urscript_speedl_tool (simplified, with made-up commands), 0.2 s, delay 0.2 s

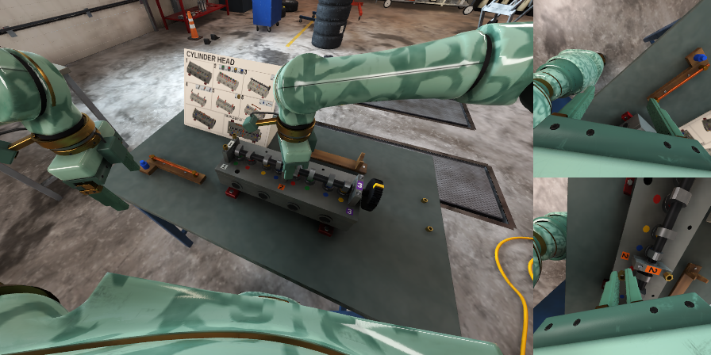R 53 346 274, 0 100 -1, -9 1 100, 12. L -298 313 214, 0 100 0, -19 -1 98, 92. Base. Camera 530, 0 80 59, 100 0 0

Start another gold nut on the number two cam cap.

right: speedl(in_tool([-0.001, 0.020, 0.027, -0.01, 0.00, -0.02]), a=5)
right: rq_move(255)
left: speedl(in_tool([0.000, 0.000, 0.000, 0.00, 0.00, 0.00]), a=5)
left: rq_move(42)
set_base([0.000, 0.000, 0.00])
